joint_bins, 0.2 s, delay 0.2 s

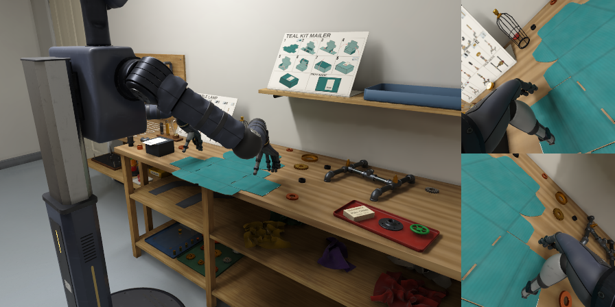R joints 44 35 -56 80 38 -64 37, 605 -221 841, -17 -1 -98, 98 3 -17, 96, tips 15 -12 123, 21 106 124, 4 106 125, -13 107 122, -28 104 102. L joints 41 35 -53 85 34 -69 42, 589 217 846, -18 0 -98, -98 -3 18, 96, tips 15 12 123, 21 -106 124, 4 -106 125, -13 -107 122, -28 -104 102. Torso joints 774. Base. Camera -461 -1004 1381, 70 64 -33, 67 -74 -1

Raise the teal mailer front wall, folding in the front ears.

128 128 128 128 128 128 128 255 128 128 128 128 128 128 128 128 128 128 128 128 128 128 128 128 128 128 128 128 128 128 255 128 128 128 128 128 128 128 128 128 128 128 128 128 128 128 128 128 128 128
